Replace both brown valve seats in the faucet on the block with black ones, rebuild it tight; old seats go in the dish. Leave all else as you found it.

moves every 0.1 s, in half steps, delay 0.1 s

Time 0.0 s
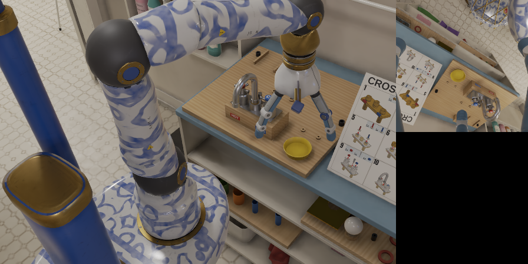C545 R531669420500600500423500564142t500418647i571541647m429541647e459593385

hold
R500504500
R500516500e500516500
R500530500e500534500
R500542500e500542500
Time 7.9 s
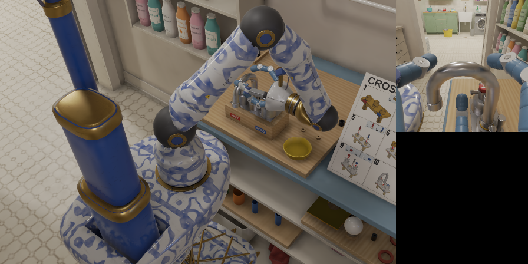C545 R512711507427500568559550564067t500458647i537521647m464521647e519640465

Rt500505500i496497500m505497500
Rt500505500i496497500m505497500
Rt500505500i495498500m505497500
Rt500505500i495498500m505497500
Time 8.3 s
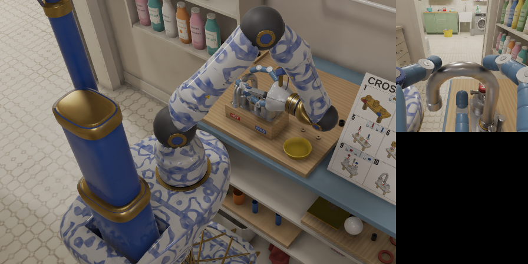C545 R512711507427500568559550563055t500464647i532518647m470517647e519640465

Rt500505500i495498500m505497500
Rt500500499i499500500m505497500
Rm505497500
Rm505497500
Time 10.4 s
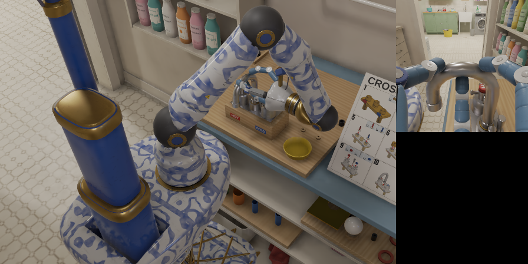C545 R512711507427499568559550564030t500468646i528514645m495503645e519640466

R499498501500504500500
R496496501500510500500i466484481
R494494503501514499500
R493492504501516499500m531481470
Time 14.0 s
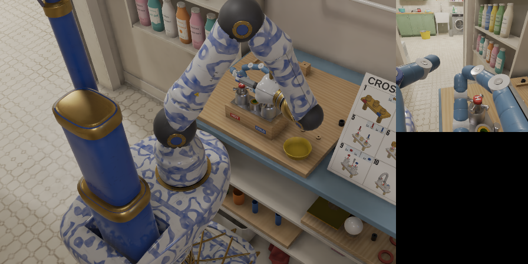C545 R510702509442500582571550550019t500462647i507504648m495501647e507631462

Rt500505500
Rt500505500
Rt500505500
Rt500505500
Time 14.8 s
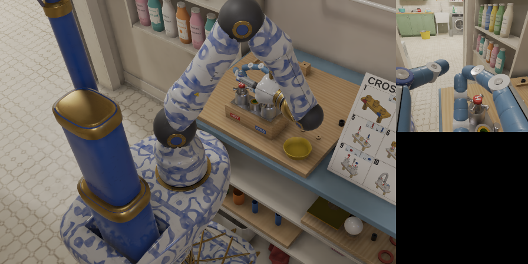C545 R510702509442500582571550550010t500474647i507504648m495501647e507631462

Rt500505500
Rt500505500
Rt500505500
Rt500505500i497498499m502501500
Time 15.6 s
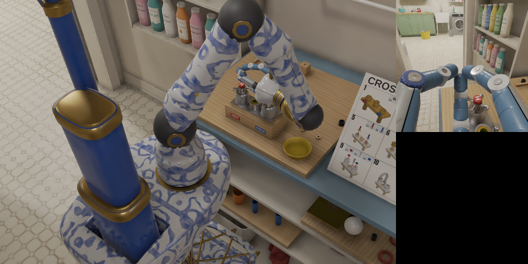C545 R511702509442501582571551549003t500487647i508504648m493502647e505630462

R521498538449502477500t500485500i516509500m483511500
R525500548431504470500t500483500i517510500m483510500
R527500552420508464500t500483500i517510500m483510500
R529500555418512460500t500483500i517510500m484510500
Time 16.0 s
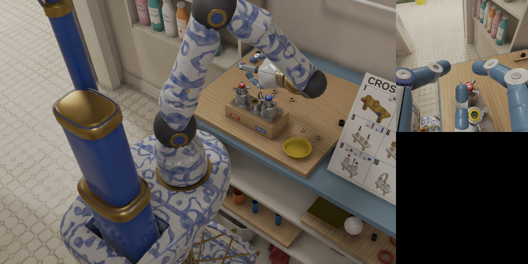C545 R515704518447546571581553526043t500469647i525514647m475514646e484621465

R528498557418514457500t500483500i516509500m484510500
R528500557420516456500t500482500i516509500m484509500
R528502557428516456500t500482500i516509500m484509500
R527502555435516457500t500482500i516510500m484509500
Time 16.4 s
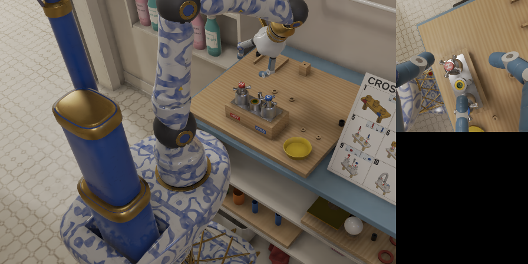C545 R522706529475591532595530491088t500447647i545526647m455526647e475620468

R521502547451512464500t500483500i516510500m484509500
R514504534468508473500t500486500i513507500m487507500
R508504517482506484500t500491499
hold
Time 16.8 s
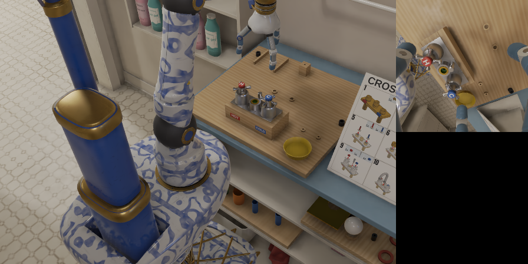C545 R527706537498600501597502477131t500426647i563537647m437536647e478622476

Rt500499500
Rt500501500
hold
B500500503
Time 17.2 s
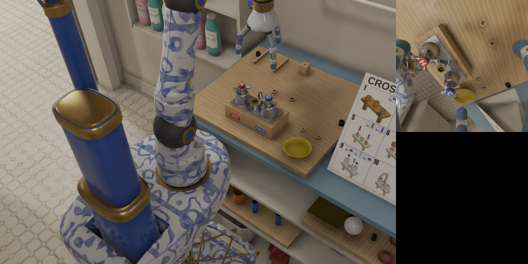C545 R528707537500600500597500477134t500425647i565537647m435537647e478622477

B499501511
B497501521
B496501531
B496502541
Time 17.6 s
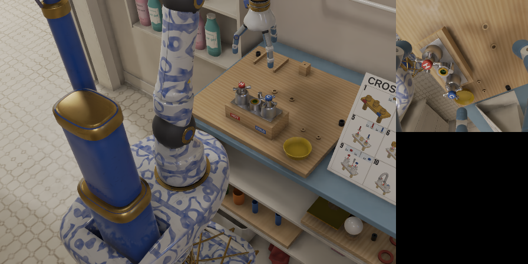C545 R523707540500600500598500481134t500425647i565537647m435537647e476622477

B495502550
B493502557
B492503564
B492503569
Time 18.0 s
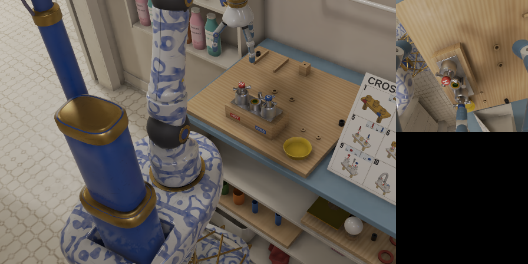C545 R505707548500600500600500497134t500425647i565537647m435537647e467622479

B492503573
B492503577
B491504579
B491504579
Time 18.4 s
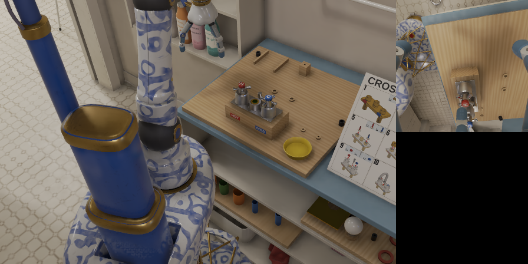C545 R477707556500600500598500520134t500425647i565537647m435537647e456622480

B491503577
B491503576
B492503572
B493503566
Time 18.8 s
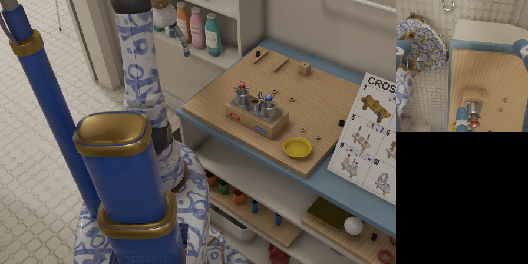C545 R447707556500600500591500543134t500425647i565537647m435537647e445622478

B493502560
B494502552
B495502545
B496502536
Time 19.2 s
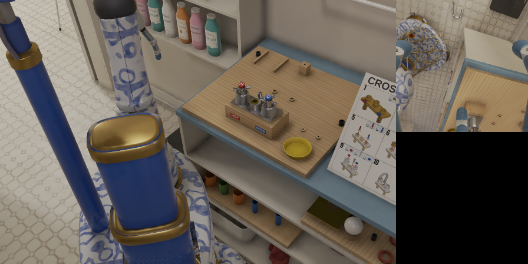C545 R425706552500600500582500558134t500425647i565537647m435537647e438622475

B497501526
B498501515
hold
hold
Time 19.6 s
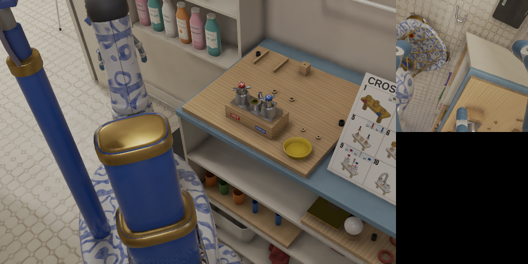C545 R417707549500600500578500563134t500425647i565537647m435537647e435622473

hold
hold
R500504500
R500510500e500510500
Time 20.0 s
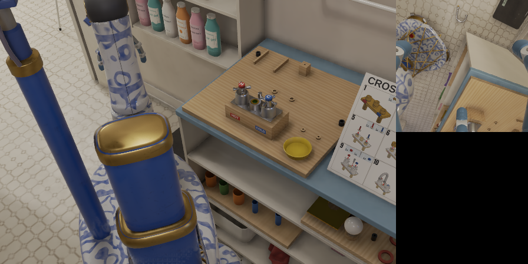C545 R417707549500600500578500563134t500425647i565537647m435537647e435622473

R500516500e500518498
R500520500e500524498
R500528500e500530500
R500534500e500536500
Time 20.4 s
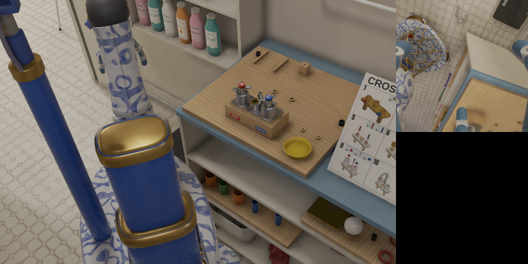C545 R417711549500600500578500563134t500425647i565537647m435537647e435627473

R500540500e500540500
R500544500e500542502
R500550500e500542502
R500548500e500540502
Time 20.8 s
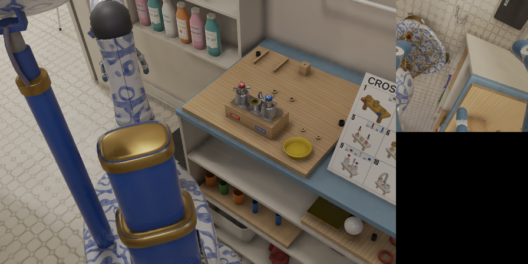C545 R417721549500600500578500563134t500425647i565537647m435537647e435636474

R500540500e500540500
R500540500e500540500
R500540500e500540500
R500540500e500540500
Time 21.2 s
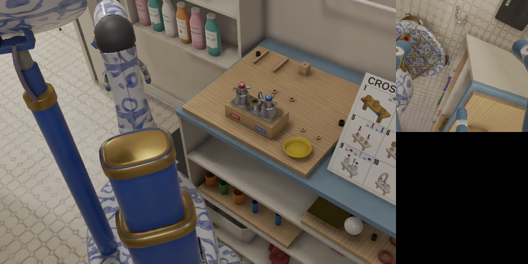C545 R417730549500600500578500563134t500425647i565537647m435537647e435645474

R500540498e500540500
R500538498e500540498
R500540500e500540500
R500540500e500540500
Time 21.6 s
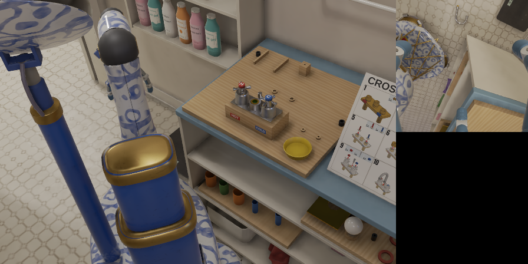C545 R417739549500600500578500563134t500425647i565537647m435537647e435654474

R502538500e500540500
R502540500e500540500
R500540500e500540500
R500538500e500540500
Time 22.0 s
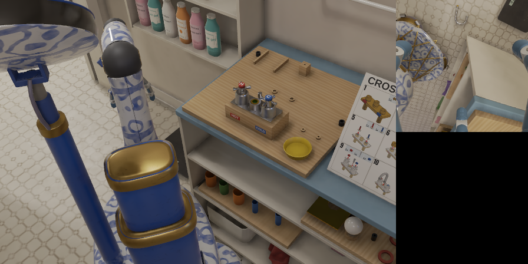C545 R417748549500600500578500563134t500425647i565537647m435537647e435663474

R500538500e500540500
R500538500e500540500
R500538500e500540500
R500540500e500540500
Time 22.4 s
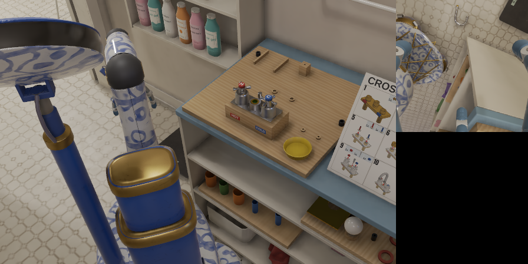C545 R417757549500600500578500563134t500425647i565537647m435537647e435672474

R500542500e500540500
R500540500e500540500
R500538500e500540500
R500540500e500540500
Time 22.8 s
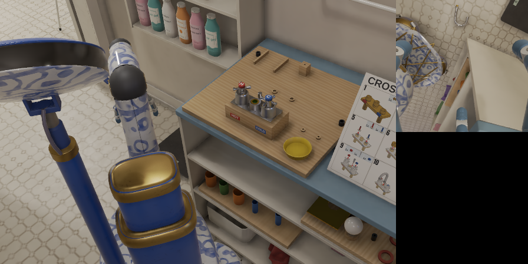C545 R417766549500600500578500563134t500425647i565537647m435537647e435681474

R500540500e500540500
R500538500e500540498
R500538500e500540498
R500540500e500540500
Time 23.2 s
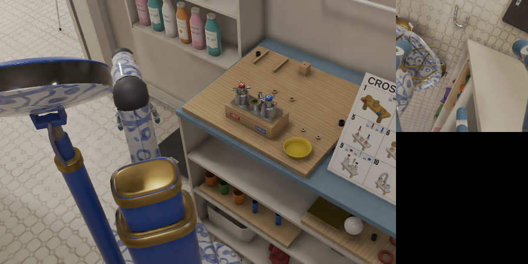C545 R417775549500600500578500563134t500425647i565537647m435537647e435690474

R500538500e500540500
R500540500e500540500
R500540500e500540500
R500540500e500540500
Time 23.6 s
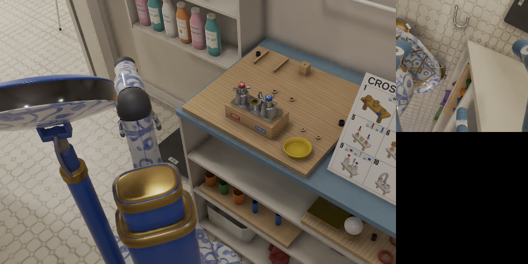C545 R417784549500600500578500563134t500425647i565537647m435537647e435698474

R500540500e500540500
R500540500e500540500
R500538500e500540498
R500538500e500540498
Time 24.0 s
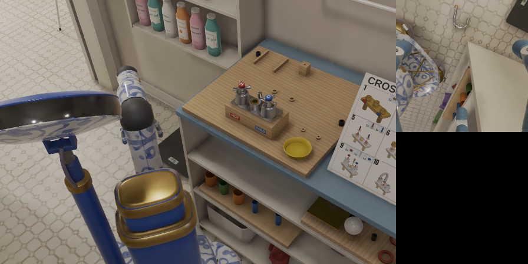C545 R417793549500600500578500563134t500425647i565537647m435537647e435707474

R500540500e500540500
R500540500e500540500
R500536500e500540498
R500530500e501540496
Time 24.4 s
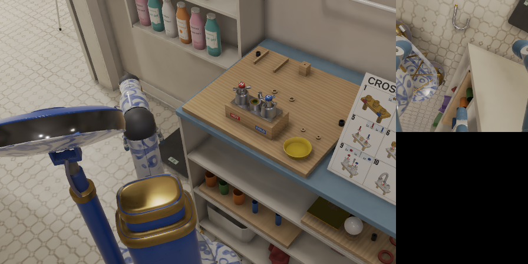C545 R417802549500600500578500563134t500425647i565537647m435537647e435716474

R500522500e501532496
R500516500e500522498
R502512500e500510500
Re500504500
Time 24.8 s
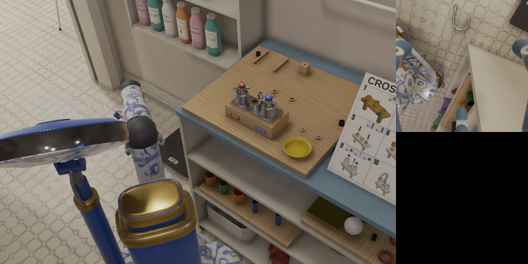C545 R417806549500600500578500563134t500425647i565537647m435537647e435722473

R500502500
hold
hold
R500520500500482500500
R500544498500460500500
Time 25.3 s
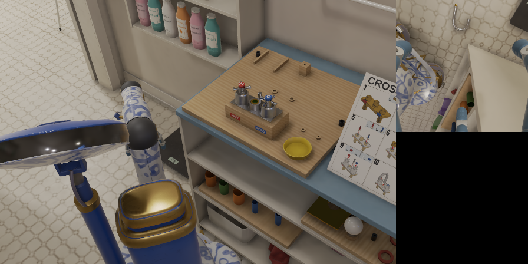C545 R417807549500600500576500565134t500425647i565537647m435537647e435722474

R498566498500440500500
R496582497500426500500
R494592499500418500500
R492594499502414500500
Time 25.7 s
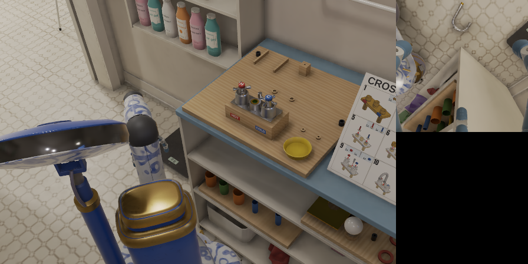C545 R417823549500600499537501593134t500425647i565537647m435537647e435724480

R492592499502414502500
R492592497500414502500
R492594499502414500500
R490594499502414500500
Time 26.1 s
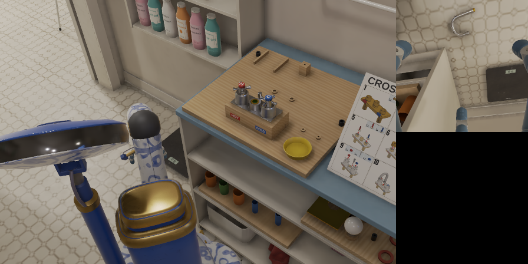C545 R415844549500600499471501596134t500425647i565537647m435537647e435730492

R492594499502414500500
R492594499502414500500
R492594499500414500500
R492592497500414500500
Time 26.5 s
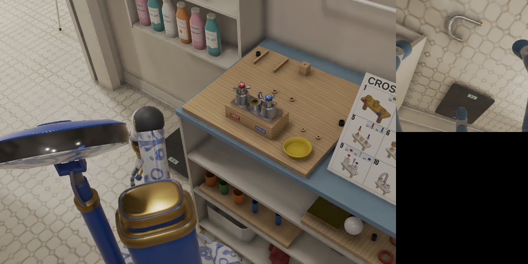C545 R413865548500600499418501557134t500425647i565537647m435537647e436740506

R494592497502414502500
R496594497502414502500
R500594498502414500500
R505594497502414500500
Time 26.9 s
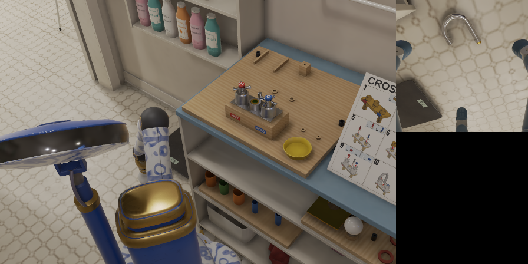C545 R412886548500600499400500494134t500425647i565537647m435537647e437755519

R507594495502414500500e502574545
R509592495502414500500
R513592494502414500500
R517592494502416500500
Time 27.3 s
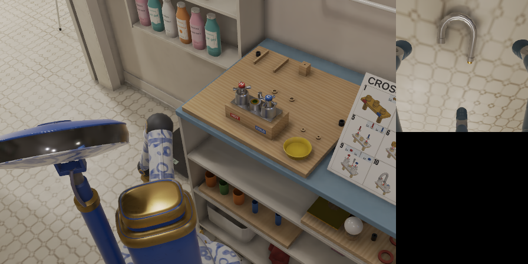C545 R413907547500600499426499433134t500425647i565537647m435537647e438772528

R521590495502418500500
R521586495504422501500
R519570497504436499500
R514550498502454498500
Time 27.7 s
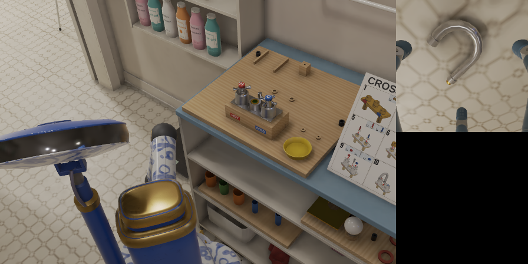C545 R417927545500600499478499402134t500425647i565537647m435537647e438788533

R510526499502476500500
hold
hold
R500498502
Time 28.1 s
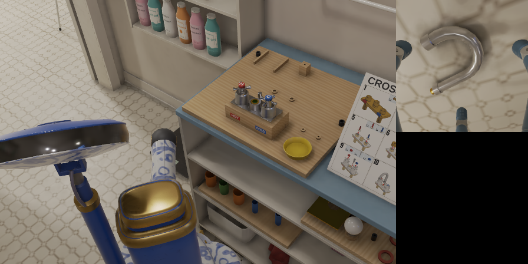C545 R419932545500600500494500400134t500425647i565537647m435537647e437791533

hold
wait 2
R498498502
hold
R500500500
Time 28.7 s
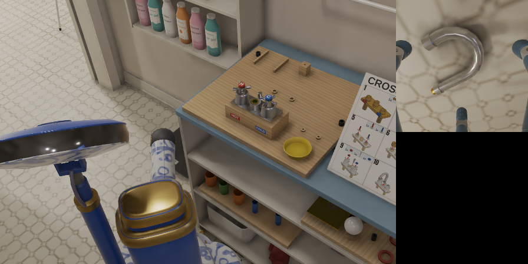C545 R418932545500600500493500400134t500425647i565537647m435537647e437791533

hold
hold
R504518503500498500500
R507538505
R508550503500498498500
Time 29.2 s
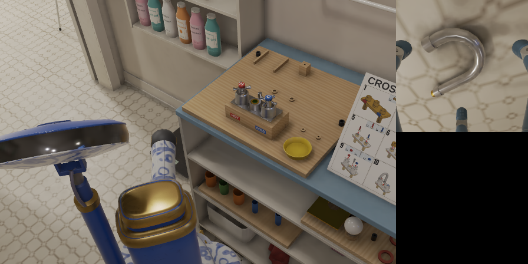C545 R419936545500600500494500400134t500425647i565537647m435537647e438795534

R506552503
R502542502500498500500
R502528500
R500514500
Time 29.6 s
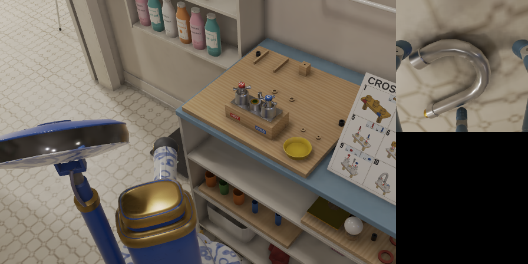C545 R420945546501600499496499400134t500425647i565537647m435537647e437804534

hold
hold
hold
Rt500505500i496498500m505498500
Rt500511500i491495500m509495500
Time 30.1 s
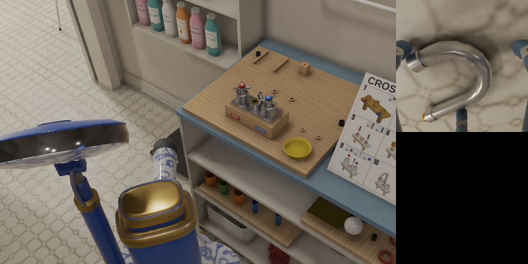C545 R420946546501600500496500400134t500425647i565537647m435537647e437805534

Ri491495499m510495499
Rt500497500i491495499m498500500
Ri491495500
Ri489494500
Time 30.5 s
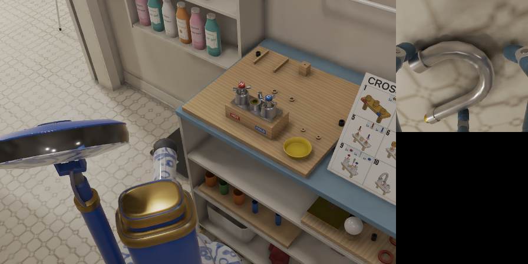C545 R420946546501600500496500400122t500428646i554531646m438538646e437805534

Ri489494500
Ri490494500
Ri489494500
Rt500504500i497499500m502499500
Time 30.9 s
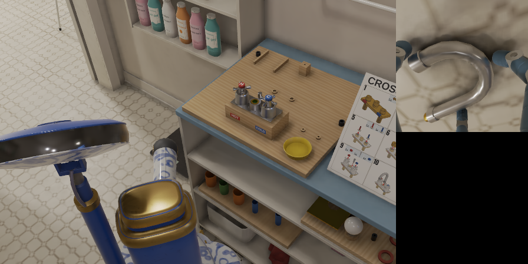C545 R420946546501600500496500400115t500425646i541524647m436537646e437805534

Rt500513502i493496499m512493503
Rt500520502i485491497m521488503
Rt500523501i478488494m528484502
Rm527483502
